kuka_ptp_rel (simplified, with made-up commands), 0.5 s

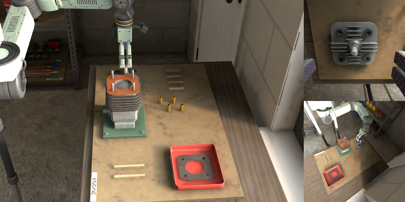R joints -91 103 79 106 74 96 -17, 603 275 129, 0 -1 -100, 0 -100 1, 118. Torso joints 618. Base. Camera 593 -1036 1005, 7 76 -64, 100 -7 2

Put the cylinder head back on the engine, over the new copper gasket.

PTP_REL {A1 -0.34, A2 -2.21, A3 2.67, A4 1.92, A5 2.92, A6 -2.68, A7 -0.65}
GRIP(74.6)
